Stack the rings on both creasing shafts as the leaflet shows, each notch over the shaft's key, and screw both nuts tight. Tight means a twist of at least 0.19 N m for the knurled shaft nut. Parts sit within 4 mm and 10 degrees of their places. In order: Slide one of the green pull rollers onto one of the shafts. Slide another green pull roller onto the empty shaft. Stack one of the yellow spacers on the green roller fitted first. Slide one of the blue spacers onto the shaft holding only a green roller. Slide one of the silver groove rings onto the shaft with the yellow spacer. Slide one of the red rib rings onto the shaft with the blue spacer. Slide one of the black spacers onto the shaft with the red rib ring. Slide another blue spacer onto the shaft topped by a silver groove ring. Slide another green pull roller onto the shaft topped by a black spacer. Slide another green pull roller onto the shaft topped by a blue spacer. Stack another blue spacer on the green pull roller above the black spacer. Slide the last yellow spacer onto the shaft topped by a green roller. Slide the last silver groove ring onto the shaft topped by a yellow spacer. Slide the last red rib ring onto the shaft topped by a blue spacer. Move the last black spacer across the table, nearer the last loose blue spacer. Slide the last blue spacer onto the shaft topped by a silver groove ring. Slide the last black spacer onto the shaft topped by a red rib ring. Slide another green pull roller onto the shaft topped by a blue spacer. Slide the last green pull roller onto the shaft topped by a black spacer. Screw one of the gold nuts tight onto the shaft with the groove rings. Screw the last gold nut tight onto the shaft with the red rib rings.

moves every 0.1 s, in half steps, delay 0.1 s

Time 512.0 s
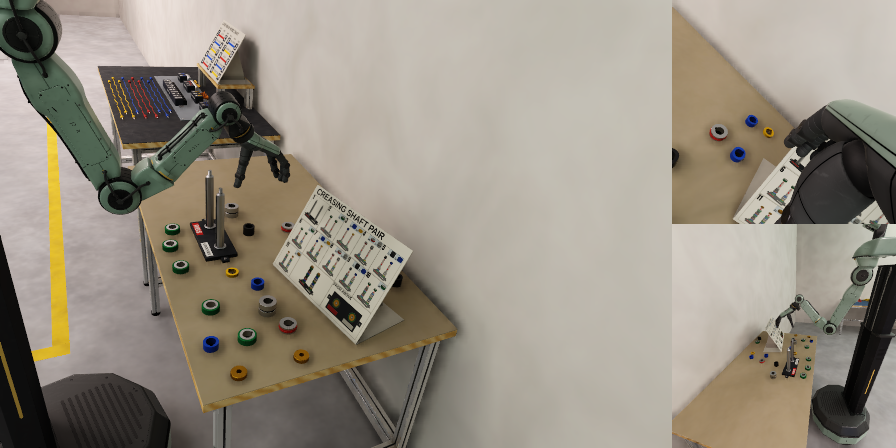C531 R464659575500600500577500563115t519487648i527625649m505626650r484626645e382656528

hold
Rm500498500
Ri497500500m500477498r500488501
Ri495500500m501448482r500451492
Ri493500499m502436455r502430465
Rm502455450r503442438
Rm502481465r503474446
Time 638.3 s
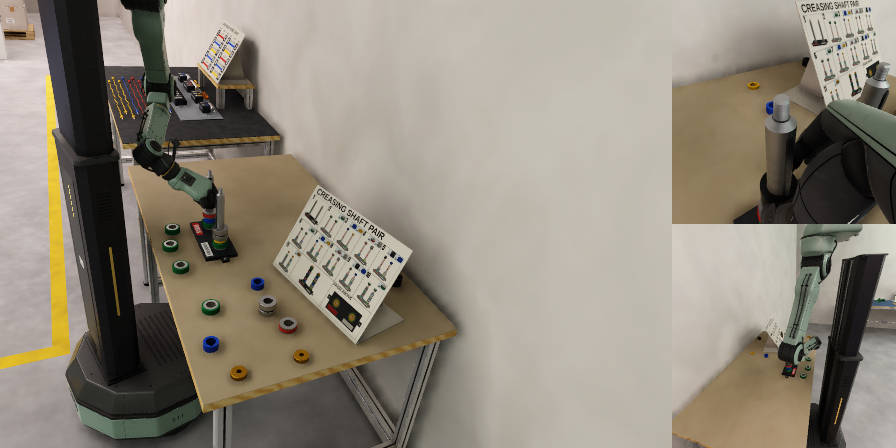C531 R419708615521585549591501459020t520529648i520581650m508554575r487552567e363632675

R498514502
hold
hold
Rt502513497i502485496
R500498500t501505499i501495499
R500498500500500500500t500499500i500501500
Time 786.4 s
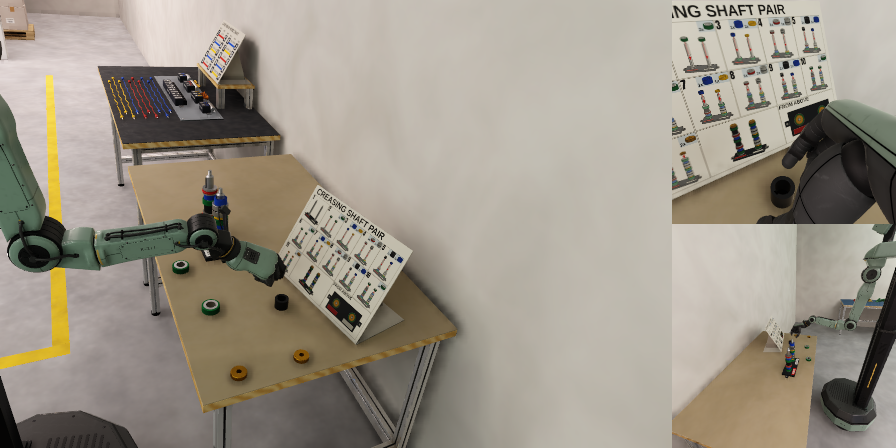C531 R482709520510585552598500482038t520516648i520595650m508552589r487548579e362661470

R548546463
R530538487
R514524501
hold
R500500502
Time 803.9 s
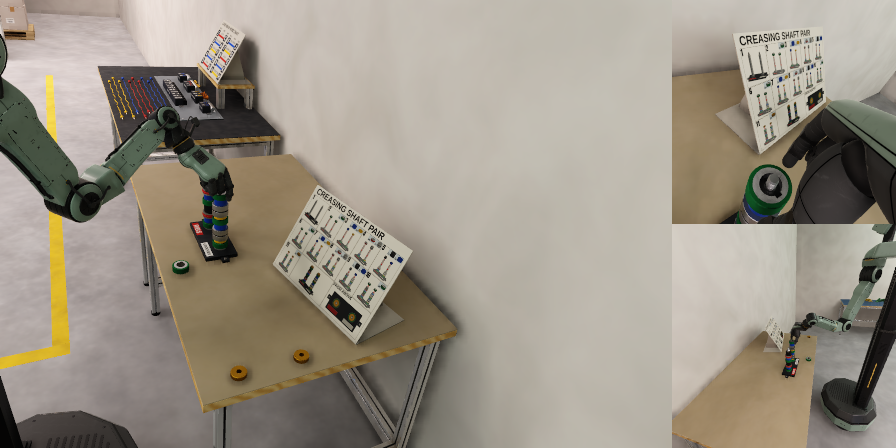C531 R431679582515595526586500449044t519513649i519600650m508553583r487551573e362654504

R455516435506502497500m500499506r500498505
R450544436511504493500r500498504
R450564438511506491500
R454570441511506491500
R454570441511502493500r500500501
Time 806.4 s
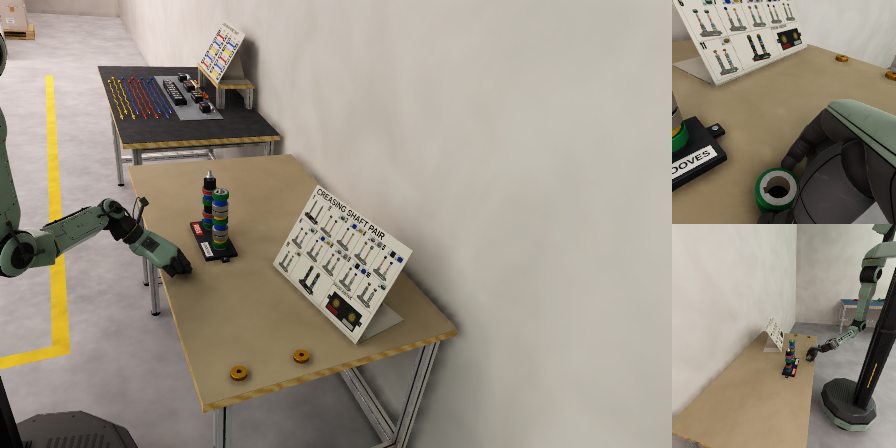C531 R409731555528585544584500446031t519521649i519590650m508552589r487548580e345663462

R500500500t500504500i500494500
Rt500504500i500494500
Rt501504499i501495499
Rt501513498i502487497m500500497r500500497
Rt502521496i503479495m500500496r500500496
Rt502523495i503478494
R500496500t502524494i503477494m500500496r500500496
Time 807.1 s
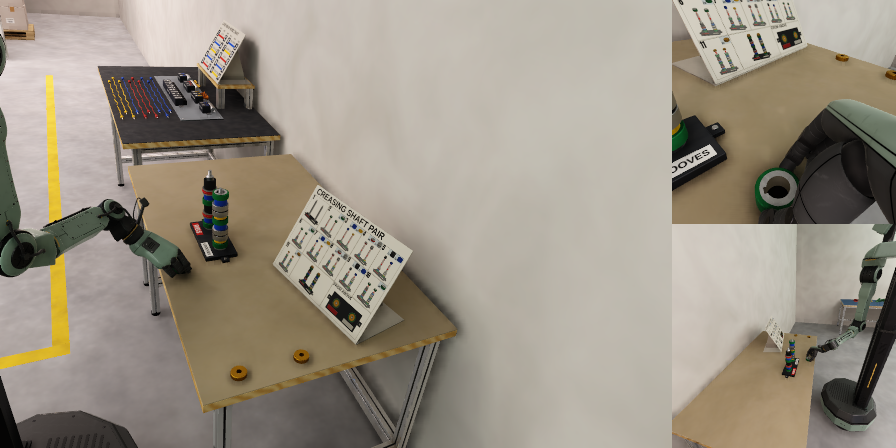C531 R409731555528585544584500446026t519524649i520585650m508552586r487548577e345663462

R500474502500498498500m500500496
R499450506500494498500m500500496r500500497
R498430520500480500500t502523495m500500496r500501497
R498418536500464502500
R499418548498454502500m500500497r500501497
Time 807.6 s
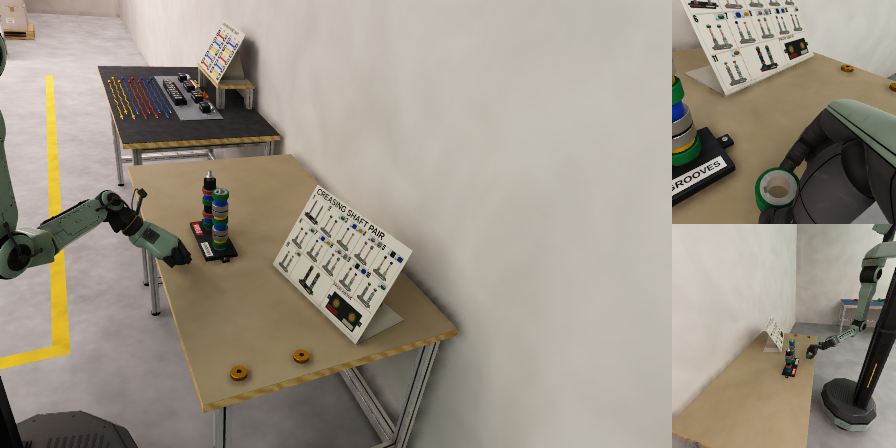C531 R409719558523585547590500456026t520524648i520585650m508552580r487549572e344662459

R498428554498448500500
R498426560500448500500t501524495m500501498r500501497
R496418562500450500500
R500414560500450498500
R508412559500450498500m500501499r500501499
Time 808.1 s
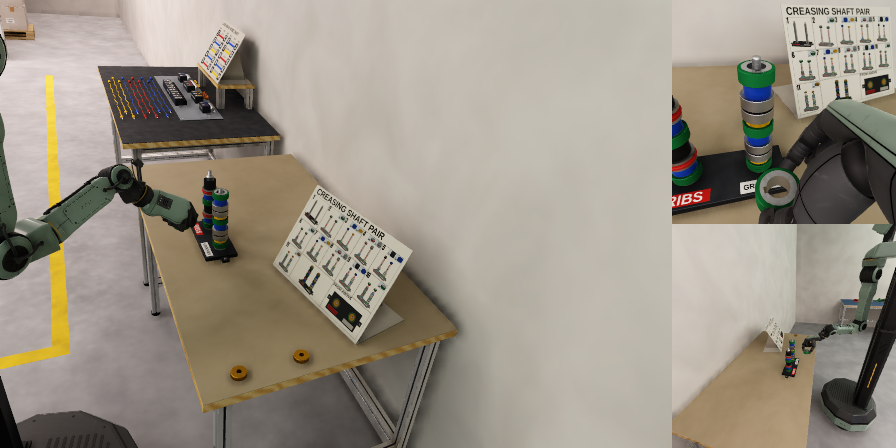C531 R407697574499586550600500502026t519524648i520585650m508553577r487550568e345663463

R516418558500452500500
R526432557502452502500
R536444556502448502500
R547454555502444500500
R551462554502444500500
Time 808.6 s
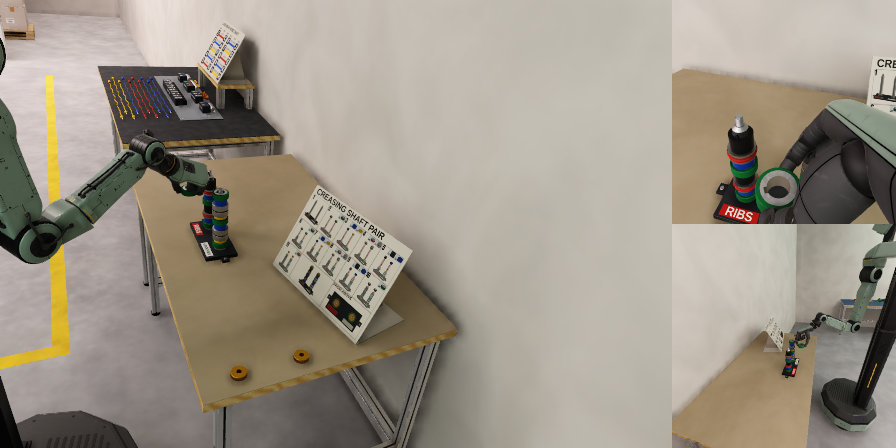C531 R412678590475586544587500549026t519524648i520585650m508554576r487551567e358660482

R551468554502444500500
R549472551500446500500
R545478549500450502500
R538482544500456502500
R534484540500458500500
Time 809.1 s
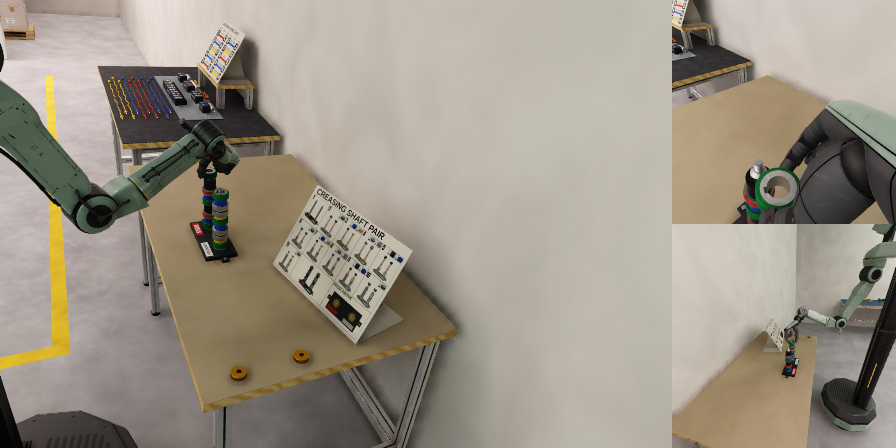C531 R425670604456586527552500586026t519524648i520585650m508554576r487551567e383648503

R530488535500462500500
R527492533500466502500
R521494532500470500500
R511496525500476500500
R502500516500484500500
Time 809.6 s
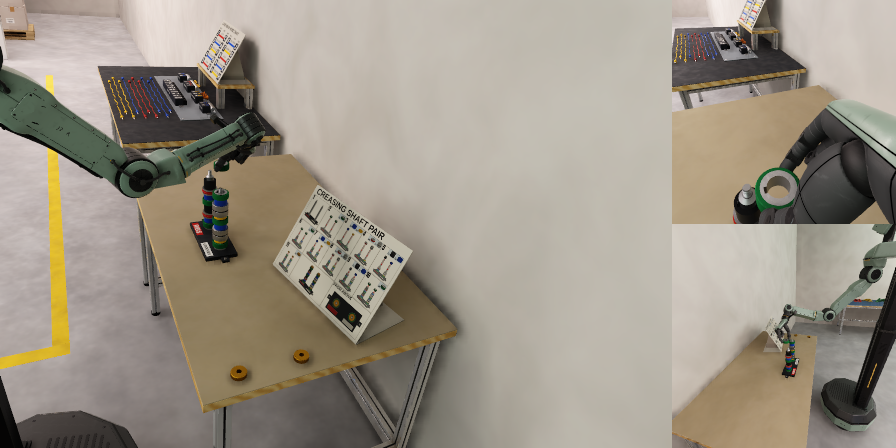C531 R432667613449585511520500598026t519524648i520585650m508554576r487551567e399631517

R499500508
R498500502500498498500
hold
R500500500
R496500502
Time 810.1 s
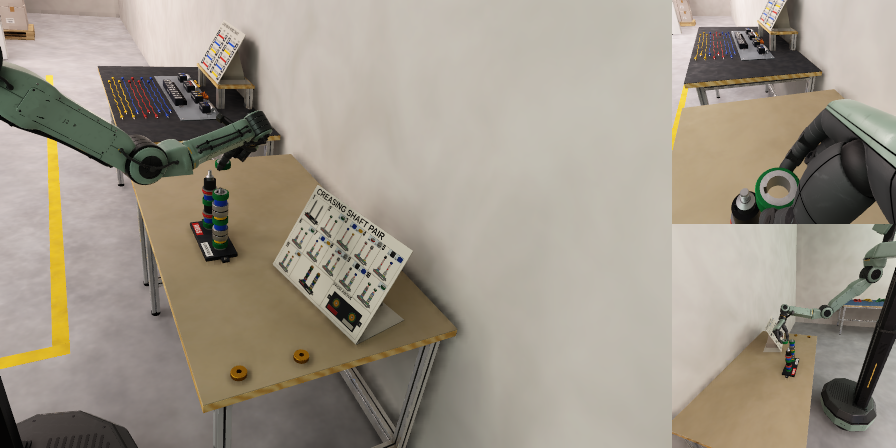C531 R431667614449586508514500599026t519524648i520585650m508554576r487551567e400628519

R475506505
R455514507
R451516509
R459518508500500502500
R476522503
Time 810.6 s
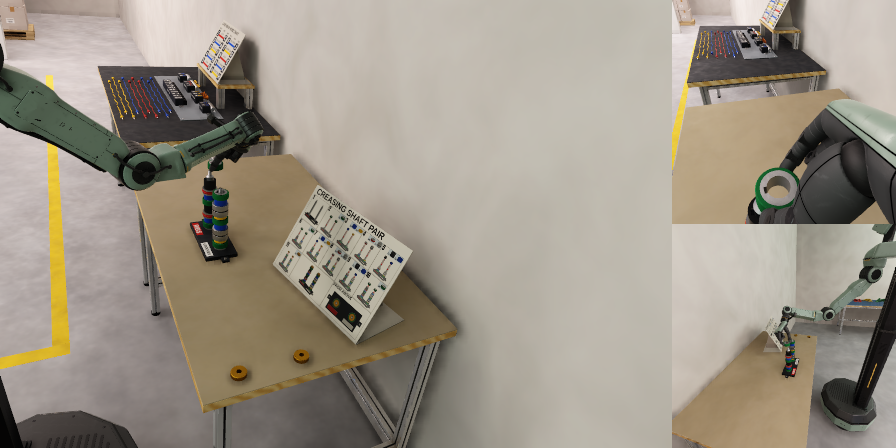C531 R422670616449586508514500599026t519524648i520585650m508554576r487551567e394634518

R490524501
R498522500
R500522500
R500522500
R500520500
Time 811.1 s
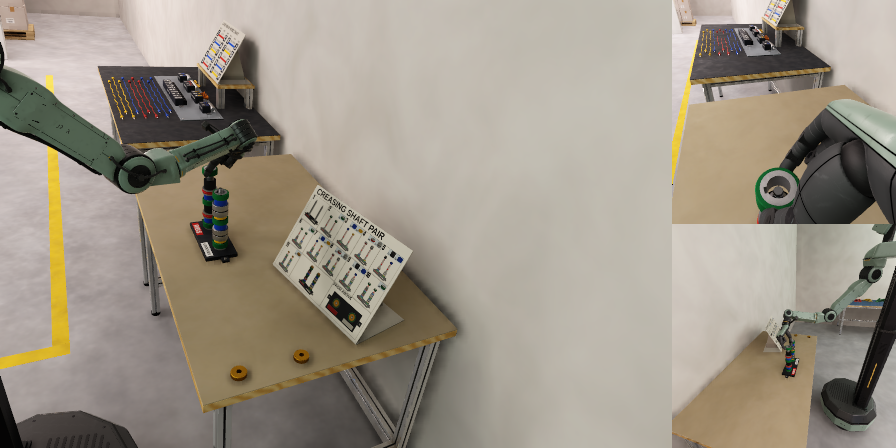C531 R420677616448585507514500599026t519524648i520585650m508554576r487551567e393635517

R500518500
R500518498
R500512498
hold
hold
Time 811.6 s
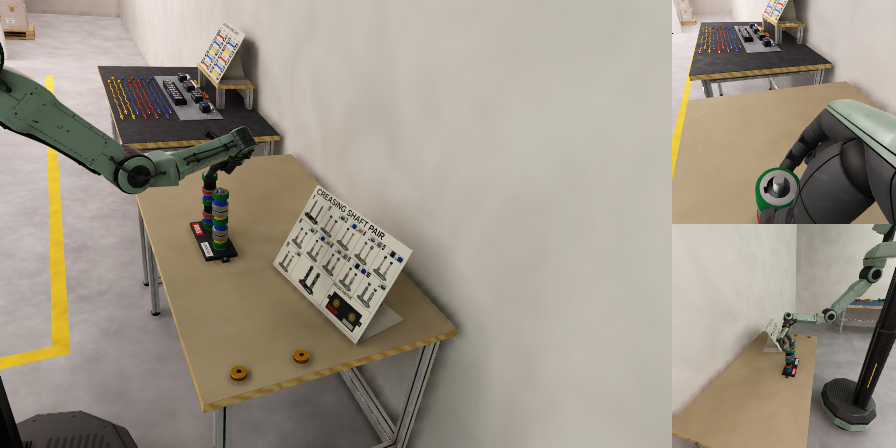C531 R420681616448585508514500599026t519524648i520585650m508554576r487551567e393635517

Rt501519496i503480496
Rt501510500i502495501m500496512r500500501
Rt500489503i504516504m498507547r500499504
Rt500471501i508532501m499546569r500499506
Rt499466498m500566557r500500508
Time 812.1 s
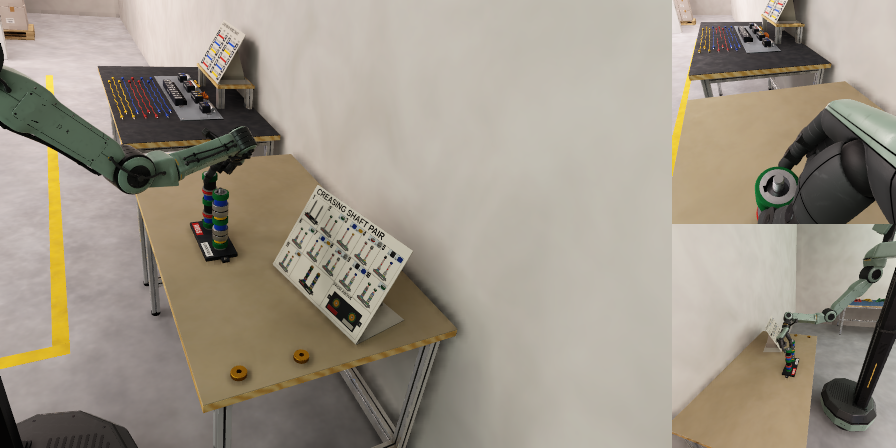C531 R420681616448585508515500599049t519513651i524603654m506560623r487550571e392635517

Rt501476497i507522496m501563528r500499507
Rt501488497i504511497m502543508r500499506
Rr500498504
Rm501505499
R504496496t499505501i500498501m500498500
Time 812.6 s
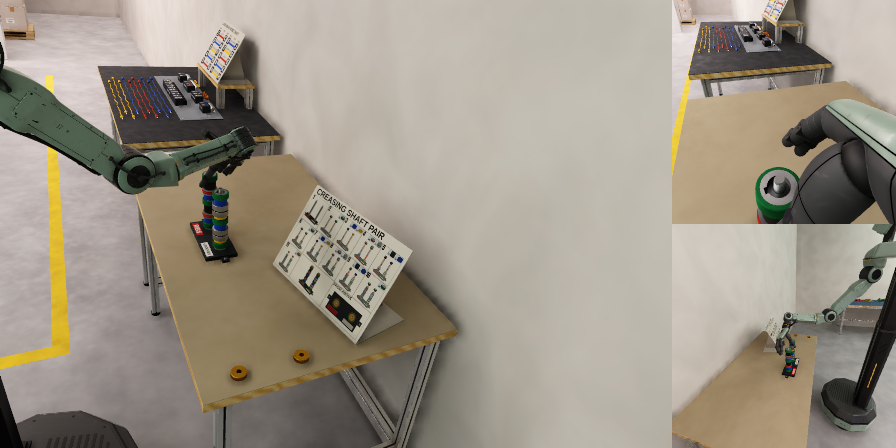C531 R420681616448585507514500599115t520488648i531625649m508626650r487548580e392635517

R525488495t500509501i500494501m500494500
R545476491500502500500t500512501i500491501m500491500
R559456476500508498500t500511500i500490500m500490500
R561446456498514496500t500511500i500490499m500489500
R553452435499518492500t500510500i500491499m500489500
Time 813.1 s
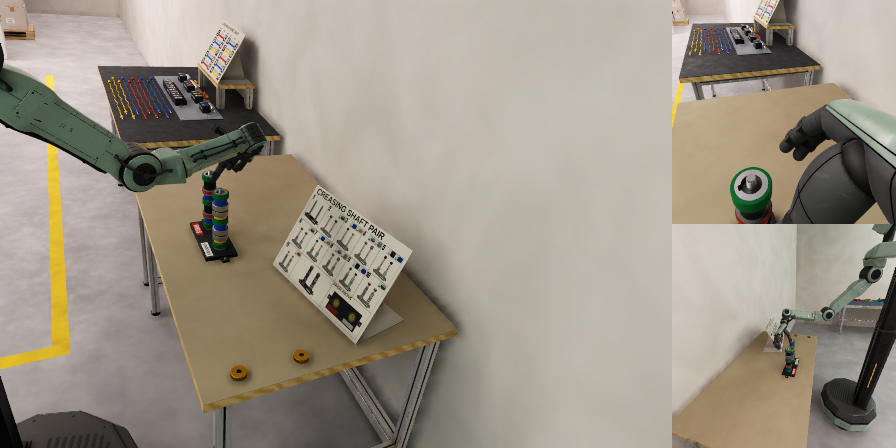C531 R432673611450586510520500598089t520504649i530611650m508613650r487548580e397634515

R542466424497520490500t500511500i500491500m500489500
R541484414495520489500t500511500i500491500m500490500
R548506403495518487500t500510500i500489500m500490500
R553524395493516487500t500503500i500489500m500489500
R553534395493514487500t500502500i500495500m500495500
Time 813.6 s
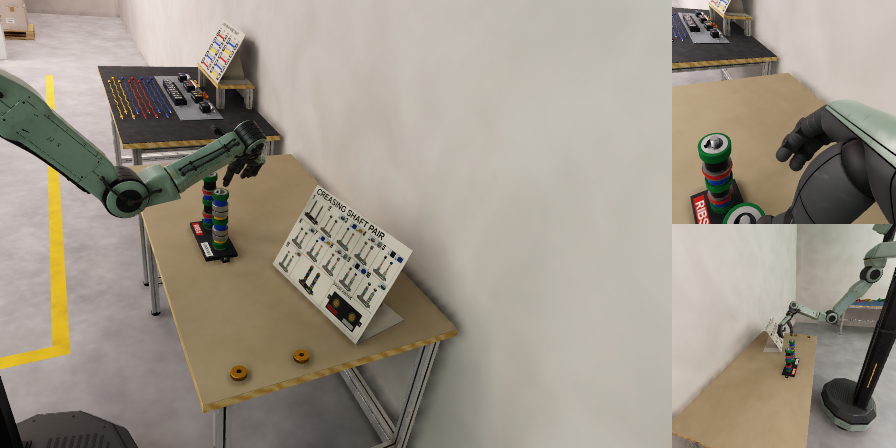C531 R446670586463592516538499592058t520518649i530595650m508596650r487548580e393644499

R555538397493514487500t500502500i500497500m500496500
R553542397491514487500t500499500m500499500
R553544399491516487500t500504499i500496499m500496499r500500499
R553544399491516489500t500501500i500499500m500499500r500501500
R555542399491516489500t500503500i500499500m500498500r500500499
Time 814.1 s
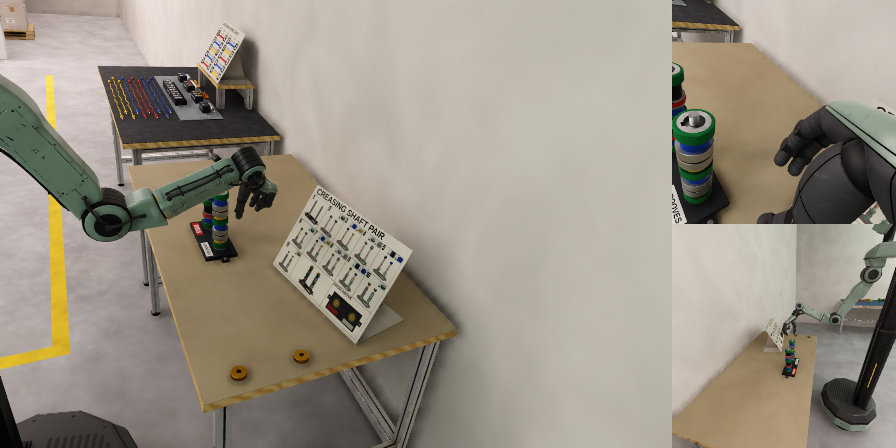C531 R462682558476596515552500586051t520521648i530590649m508591650r487548579e389651485

R557542399491518489500t499500500i500501500m500501500r500500501
R555540399493520489500i500501500
R555540399491520491500t500499500
R555538399491522491500
R555538399491524491500
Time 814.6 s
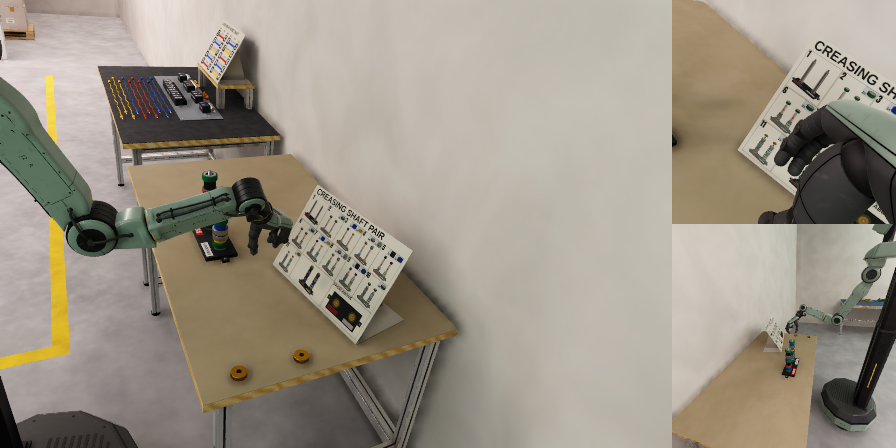C531 R478693529487599511567500574052t519521648i530592650m508592650r487548580e387653476

R557536397491526491500
R559534398491526493500
R557534397493526493500
R557536399493528493500
R557538399490528495500
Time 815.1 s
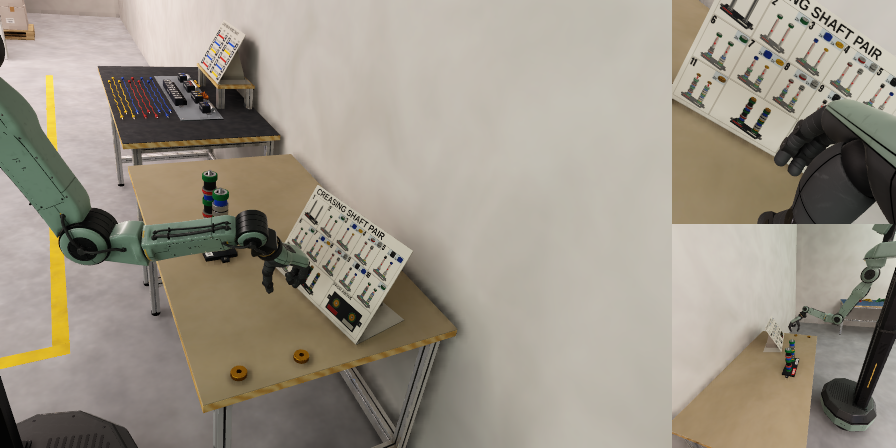C531 R494703501495600507584500555052t520520649i530592650m508592650r487548580e389653469

R557540401490528495500
R554542409490528495500
R546544424492524495500
R532542445494518495500
R517536470496510498500
